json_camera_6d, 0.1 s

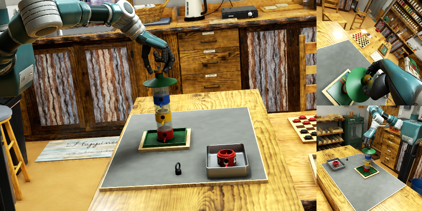R 0 -120 1643, 9 95 29, 99 -13 11, 34, tips 14 22 124, 24 71 125, 6 71 125, -10 41 64, -21 39 58. Base. Camera 644, -10 -95 -30
{"arm": {"position": [0.000, -0.120, 1.643], "rotation": [-0.144, -0.276, 0.950, 0.985, -0.129, 0.112], "gripper": 0.034, "thumb": [0.014, 0.022, 0.124], "index": [0.024, 0.071, 0.125], "middle": [0.006, 0.071, 0.125], "ring": [-0.010, 0.041, 0.064], "little": [-0.021, 0.039, 0.058]}, "base": [0.000, 0.000, 0.000]}

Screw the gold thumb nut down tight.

{"arm": {"position": [0.002, -0.119, 1.643], "rotation": [-0.473, -0.222, 0.853, 0.876, -0.226, 0.427], "gripper": 0.026, "thumb": [0.015, 0.027, 0.124], "index": [0.024, 0.067, 0.125], "middle": [0.007, 0.068, 0.125], "ring": [-0.010, 0.041, 0.066], "little": [-0.021, 0.039, 0.059]}, "base": [0.000, 0.000, 0.000]}
